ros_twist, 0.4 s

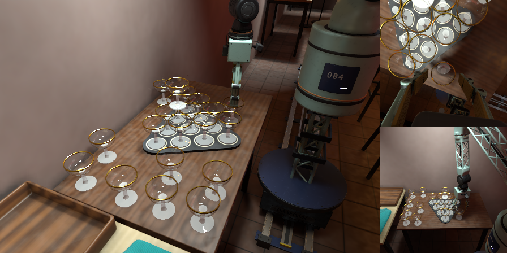R 303 -378 133, -1 0 -100, -97 -26 0, 106. Base. Camera 1268 -163 647, -75 -33 -57, -40 92 0

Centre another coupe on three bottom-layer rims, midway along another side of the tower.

twist: {linear: {x: 0.000, y: 0.000, z: -0.069}, angular: {x: 0.00, y: 0.00, z: 0.00}}
gripper: {position: 0.106}
cmd_vel: {linear: {x: 0.000, y: 0.000}, angular: {z: 0.000}}
